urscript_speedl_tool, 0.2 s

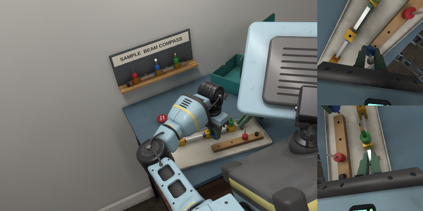R 200 868 897, -63 77 -13, -21 -1 98, 7. L 82 828 811, 2 100 0, 62 -1 -78, 20. Base. Camera 898, -11 62 78, 99 17 0

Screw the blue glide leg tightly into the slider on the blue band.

speedl(in_tool([0.000, 0.000, 0.000, 0.00, 0.00, 0.00]), a=5) # right
rq_move(254) # right
speedl(in_tool([0.035, -0.118, -0.034, -0.01, 0.01, -0.66]), a=5) # left
rq_move(255) # left
set_base([0.000, 0.000, 0.00])
